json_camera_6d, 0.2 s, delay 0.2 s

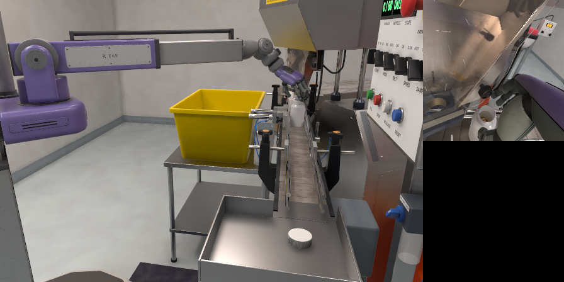R 339 -183 1341, 24 79 57, 80 17 -58, 55, tips 15 14 122, 21 88 123, 4 81 123, -13 81 119, -28 83 106. Camera 373, 0 -95 -31
{"arm": {"position": [0.339, -0.183, 1.341], "rotation": [0.549, -0.594, 0.588, 0.799, 0.168, -0.577], "gripper": 0.055, "thumb": [0.015, 0.014, 0.122], "index": [0.021, 0.088, 0.123], "middle": [0.004, 0.081, 0.123], "ring": [-0.013, 0.081, 0.119], "little": [-0.028, 0.083, 0.106]}}

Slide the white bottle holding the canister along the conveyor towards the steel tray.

{"arm": {"position": [0.342, -0.173, 1.344], "rotation": [0.549, -0.593, 0.588, 0.799, 0.168, -0.577], "gripper": 0.055, "thumb": [0.015, 0.013, 0.122], "index": [0.021, 0.084, 0.123], "middle": [0.004, 0.082, 0.123], "ring": [-0.012, 0.082, 0.119], "little": [-0.028, 0.083, 0.106]}}
